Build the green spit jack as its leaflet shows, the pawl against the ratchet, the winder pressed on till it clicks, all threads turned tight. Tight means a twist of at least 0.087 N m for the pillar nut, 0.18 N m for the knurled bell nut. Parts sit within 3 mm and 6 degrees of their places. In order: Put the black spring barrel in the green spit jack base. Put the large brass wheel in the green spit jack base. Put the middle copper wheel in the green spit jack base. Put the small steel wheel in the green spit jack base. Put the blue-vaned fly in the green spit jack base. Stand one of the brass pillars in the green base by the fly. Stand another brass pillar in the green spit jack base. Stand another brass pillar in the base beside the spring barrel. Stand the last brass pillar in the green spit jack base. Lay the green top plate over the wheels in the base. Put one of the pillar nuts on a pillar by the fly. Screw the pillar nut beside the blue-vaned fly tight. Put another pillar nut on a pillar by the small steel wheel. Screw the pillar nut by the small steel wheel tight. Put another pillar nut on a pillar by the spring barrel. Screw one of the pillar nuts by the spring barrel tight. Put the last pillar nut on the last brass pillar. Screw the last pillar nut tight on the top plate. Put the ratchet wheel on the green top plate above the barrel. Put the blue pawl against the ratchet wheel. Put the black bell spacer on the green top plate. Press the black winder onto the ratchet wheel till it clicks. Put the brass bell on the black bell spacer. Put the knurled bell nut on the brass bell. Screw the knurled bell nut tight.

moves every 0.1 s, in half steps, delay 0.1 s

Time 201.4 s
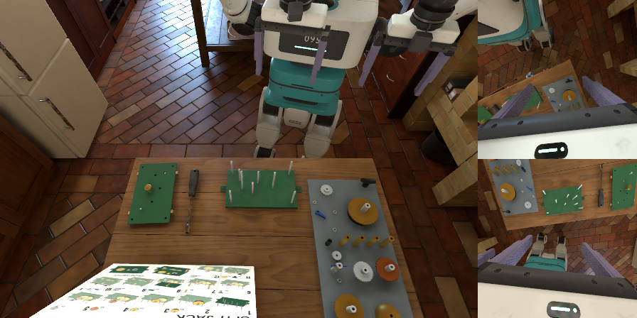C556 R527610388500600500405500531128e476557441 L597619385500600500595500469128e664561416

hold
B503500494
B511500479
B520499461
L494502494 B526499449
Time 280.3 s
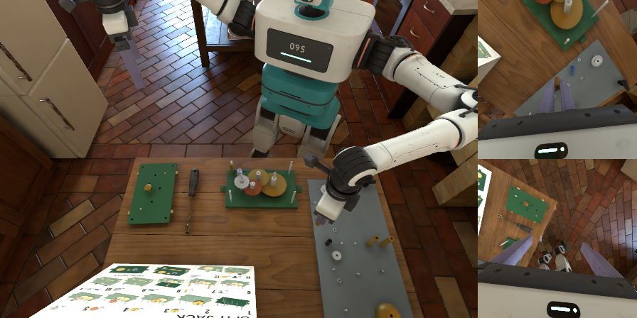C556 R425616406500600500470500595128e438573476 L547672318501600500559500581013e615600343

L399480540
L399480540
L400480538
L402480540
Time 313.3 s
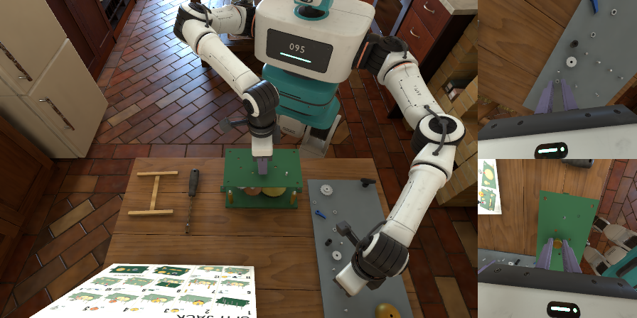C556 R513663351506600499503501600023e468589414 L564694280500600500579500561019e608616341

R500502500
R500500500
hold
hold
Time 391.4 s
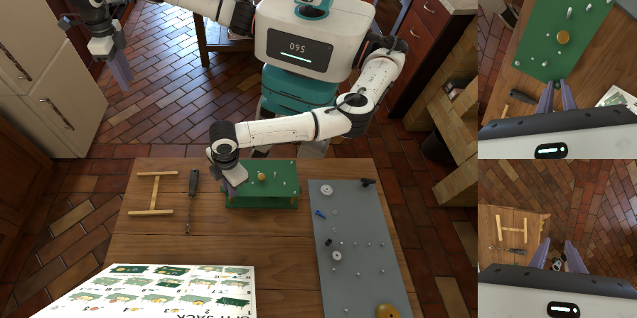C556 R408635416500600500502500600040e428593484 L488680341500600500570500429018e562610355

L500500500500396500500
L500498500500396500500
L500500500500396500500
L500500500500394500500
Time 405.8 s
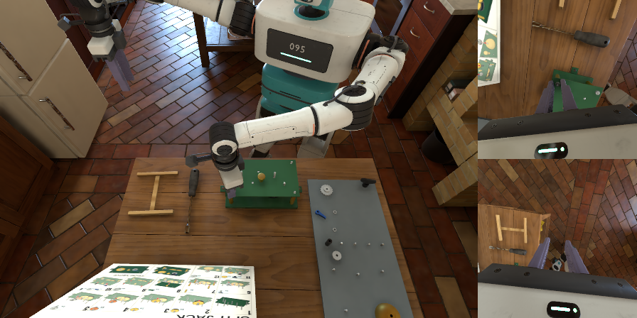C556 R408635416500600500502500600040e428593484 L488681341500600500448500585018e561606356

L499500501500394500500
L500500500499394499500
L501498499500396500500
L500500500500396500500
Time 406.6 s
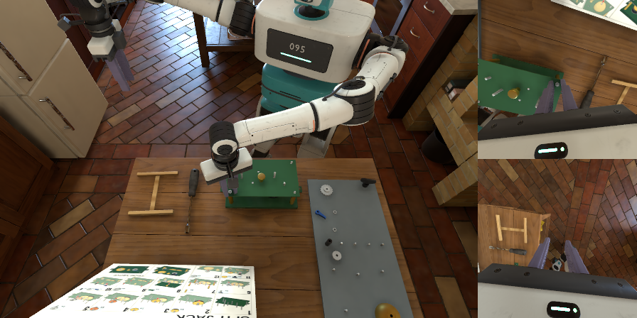C556 R408635416500600500502500600040e428593484 L488681341500600500417500444018e561603357

L500500500500404500482e493486507
L500500500500440500500
hold
hold
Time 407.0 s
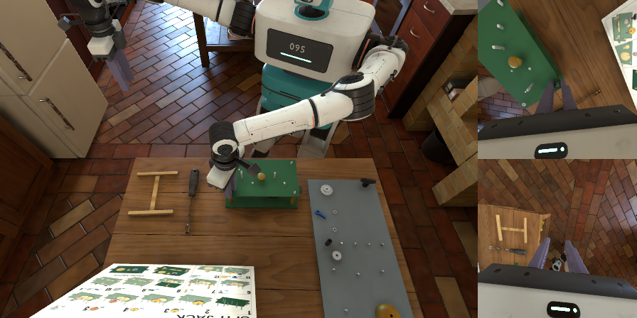C556 R408635416500600500502500600040e428593484 L488680341500600500460500408018e561601358

L500500500500506500500
L500500500500546500500
L500500500500588500500
L500500500500604500500
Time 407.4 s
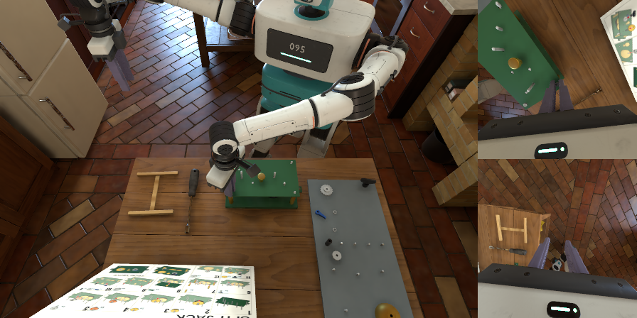C556 R408635416500600500502500600040e428593484 L488680341500600500439500421009e561602357

L500500500500608500500
L500500500500608500500
L500500500500608500500
L500500500500610500500
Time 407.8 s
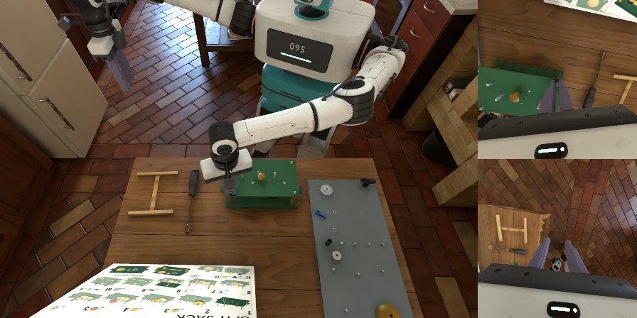C556 R408635416500600500502500600040e428593484 L488681341500600500400500491009e561604356

L500500500500610500500
L500500500500608500500
L500500500500608500500
L500500500500608500500
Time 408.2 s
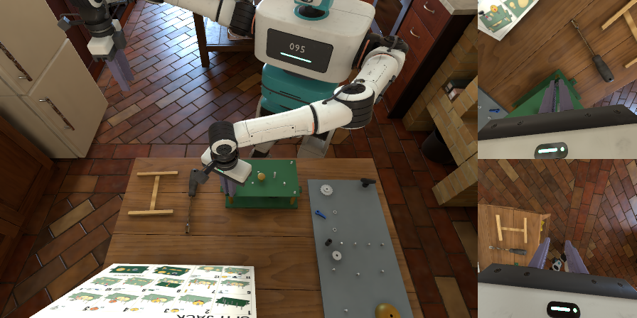C556 R408635416500600500502500600040e428593484 L488681341500600500427500568009e561606356

L500500500500608500500
L500500500500608500500
L500500500500608500500
L500500500500608500500
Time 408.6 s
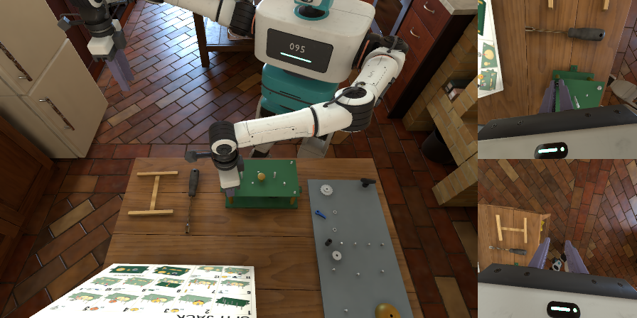C556 R408635416500600500502500600040e428593484 L488681341500600500501500600009e562608355

L500500500500610500500
L500500500500610500500
L500500500500608500500
L501500499500608500500
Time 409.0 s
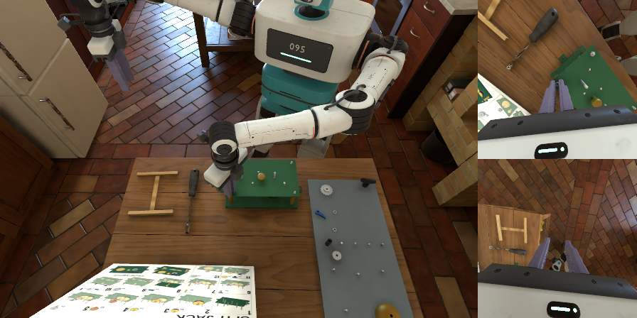C556 R408635416500600500502500600040e428593484 L488681341500600500575500567009e562610355

L501502499500600500510e497496500
L500500500500562500509
L500502500500524500500
hold
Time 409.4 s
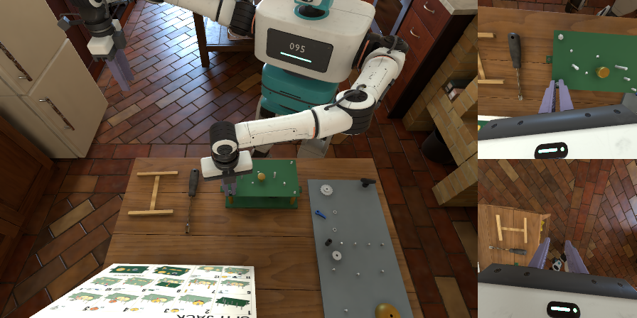C556 R408635416500600500502500600040e428593484 L488681341499600500599501516009e562609355

hold
hold
hold
hold
L499500499500460500500
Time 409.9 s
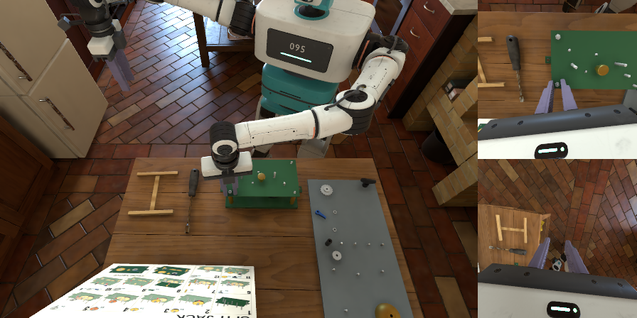C556 R408635416500600500502500600040e428593484 L488681341500600500599500513018e562609355

L499498499500422500500
L500498500500410500500
L500500500500410500500
L500500500500410500500
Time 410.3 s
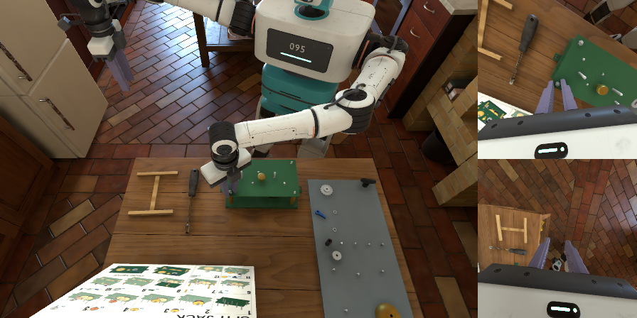C556 R408635416500600500502500600040e428593484 L488681341500600500572500570018e562608355

L500500500500416500482
L500500500500448500500
L500500500500482500500
hold
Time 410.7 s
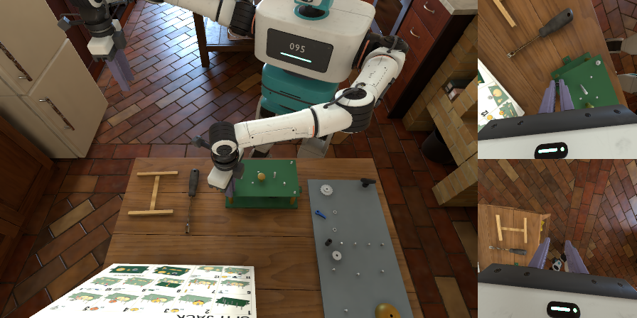C556 R408635416500600500502500600040e428593484 L488681341500600500538500593009e562608355

L499500499500506500500
L500500500500534500500
L500498500500564500500
L500498500500578500500
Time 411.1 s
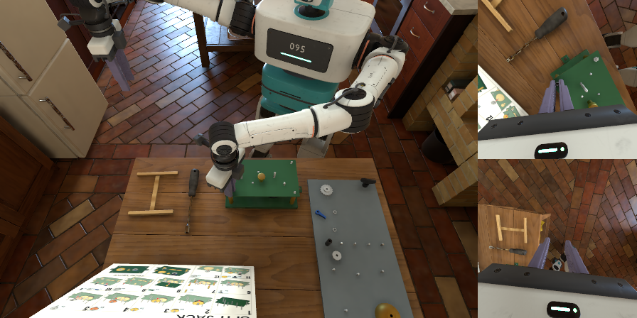C556 R408635416500600500502500600040e428593484 L488681341500600500553500585009e562608355

L500500500500574500500
L500500500500546500500
hold
L500500500500504500500
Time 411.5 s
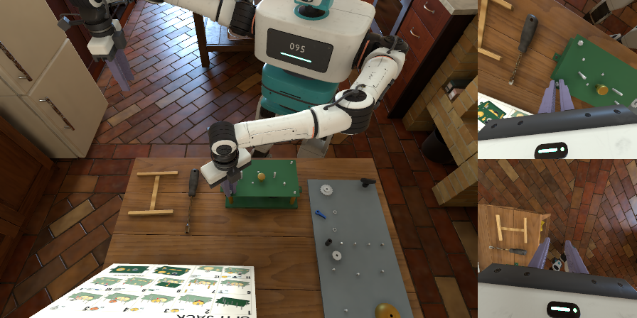C556 R408635416500600500502500600040e428593484 L488681341500600500583500556010e562609355

hold
hold
L500500500500500500510
L500500500500500500508
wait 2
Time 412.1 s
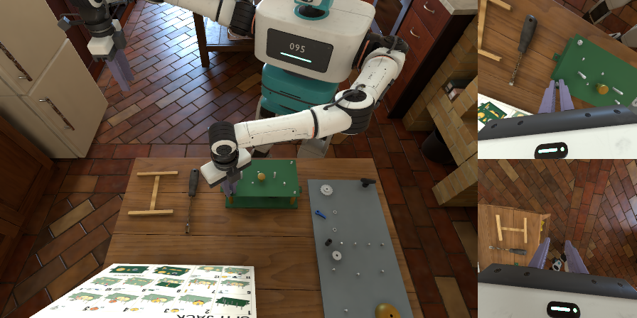C556 R408635416500600500502500600040e428593484 L488681341500600500583500555018e562609355

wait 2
L500498500
L500488500
L503476500
L513456499
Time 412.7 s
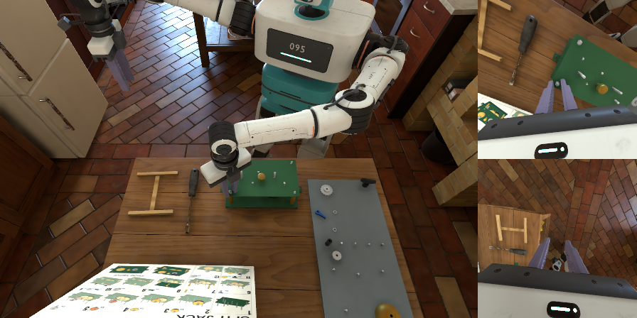C556 R408635416500600500502500600040e428593484 L488679341500600500584500555018e562608355

L527440496
L554448492500498500500
L579470490500496500500
L595492489
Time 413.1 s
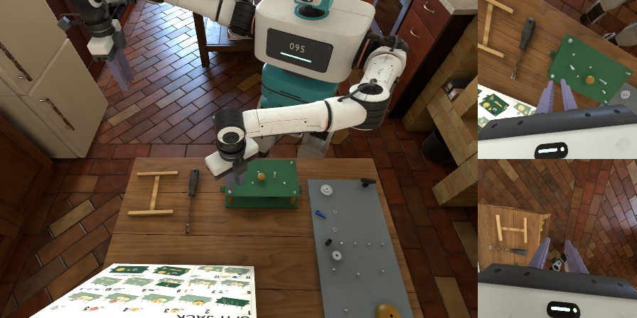C556 R408635416500600500502500600040e428593484 L497668340500600499583500556018e574601349

L602508487501496499500
L603516486501496499500
L603518486501496499500e602500482
L605518487e599498490
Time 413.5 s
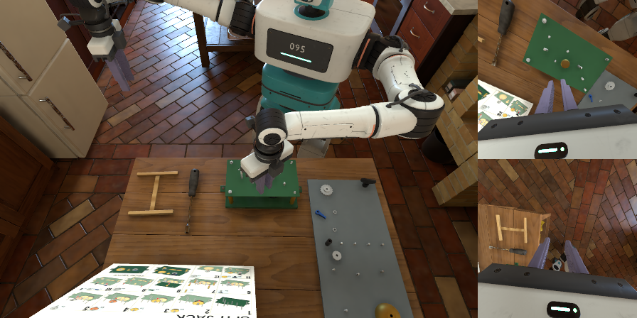C556 R408635416500600500502500600040e428593484 L519670337499600499581501558018e597601343

L605518490501498499500
L603518489501496499500
L603516486
L603516486501496499500
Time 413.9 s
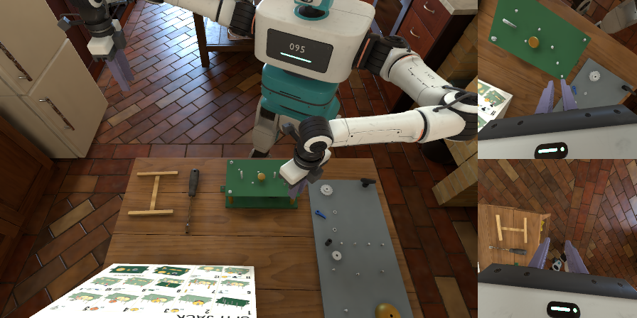C556 R408635416500600500502500600040e428593484 L539673335499600499580501560018e615602343

L602518487
L593524490500498497500
L582532493500498497500
L562548492501498499500
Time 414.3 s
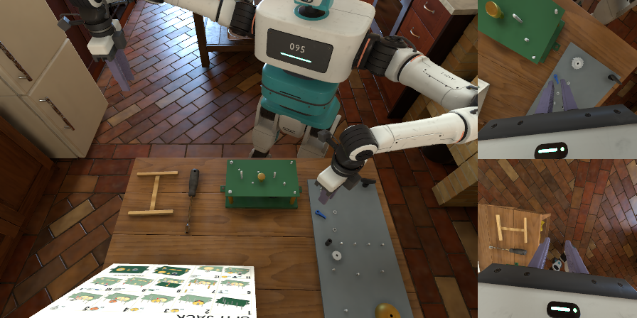C556 R408635416500600500502500600040e428593484 L561677332499600500579501562018e636607348

L544562494501498499500e530518513
L524560496
L507546499
L501530501
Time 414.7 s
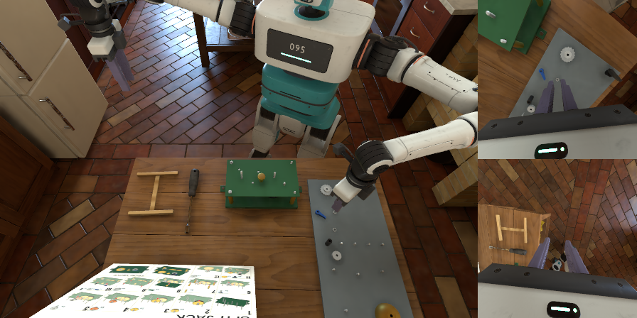C556 R408635416500600500502500600040e428593484 L572690331500600500578500562018e643612351

L500514500
hold
hold
hold
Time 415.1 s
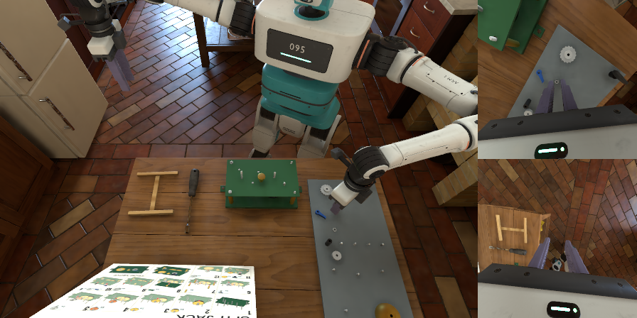C556 R408635416500600500502500600040e428593484 L572693331500600500578500563018e643612351

L500500500
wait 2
L499512499
L500524497
L500528497
L499526499
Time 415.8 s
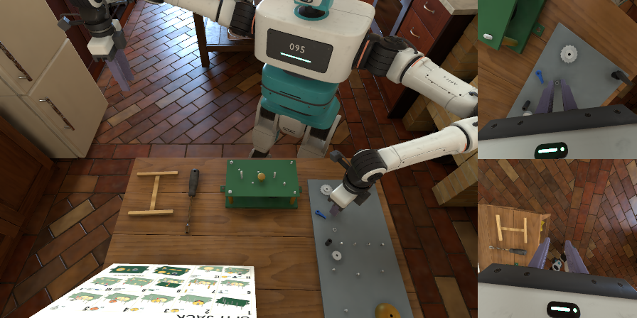C556 R408635416500600500502500600040e428593484 L572698331500600500578500563018e643614350

L500516500
hold
L500500500
L500500500500500500482
hold
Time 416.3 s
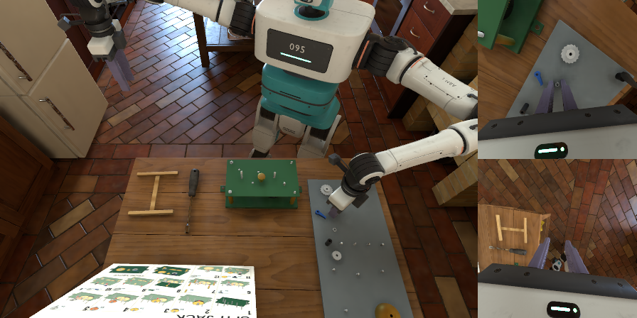C556 R408635416500600500502500600040e428593484 L572700331500600500578500563018e642615350

hold
hold
L500498500
L499488501
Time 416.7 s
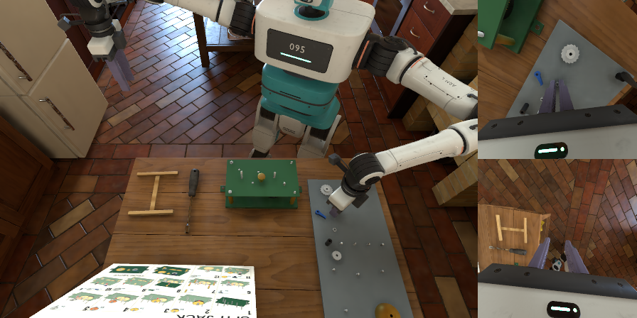C556 R408635416500600500502500600040e428593484 L572700331500600500578500563009e642615350

L497476503
L489462511
L478452521
L468454536
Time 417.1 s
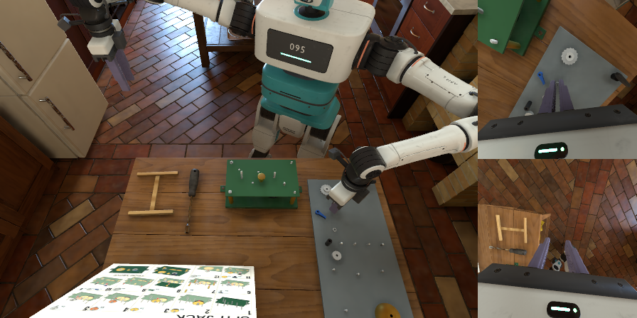C556 R408635416500600500502500600040e428593484 L569692333500600500578500563009e642612350

L458458546
L448458559e456474484
L440454567e447466482
L437452570e439466484
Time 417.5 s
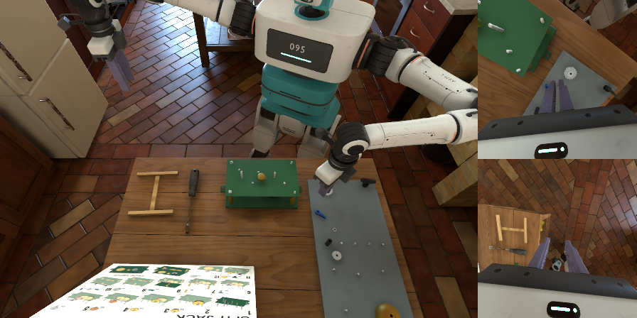C556 R408635416500600500502500600040e428593484 L560683344500600500578500563009e636609348

L437454570
L438456568
L443458564
L450474554
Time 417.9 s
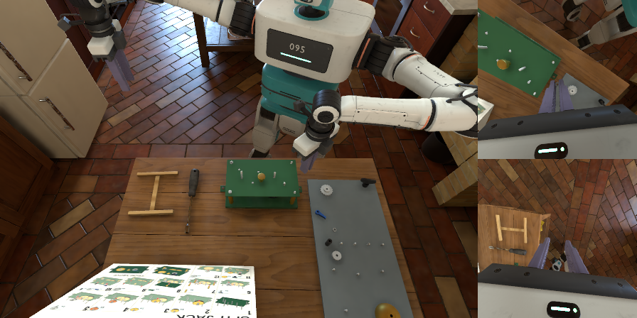C556 R408635416500600500502500600040e428593484 L545672360501600499578500563009e617600344

L460494545
L476518527
L489534511
L497530503e493506498
